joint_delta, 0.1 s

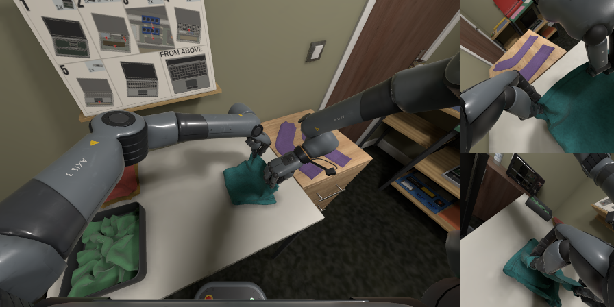R joints 109 51 -144 92 -160 -51 -131, 461 -156 92, -4 20 -98, -26 94 21, 0, tips 15 36 124, 24 51 125, 6 52 125, -13 48 121. L joints 82 20 -88 69 94 -44 -10, 608 -114 87, -4 13 -99, -31 94 14, 0, tips 15 -37 124, 24 -50 125, 6 -50 126, -13 -47 121. Torso joints 737. Base. Head 0 49. Camera 129 0 639, 66 0 -75, 0 -100 0

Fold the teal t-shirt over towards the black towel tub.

R509499500508502505504500t506537482i498477488m500488493r500501500 L503517495527490506515500t507461480i498522490m500513493r500500500 B500500500
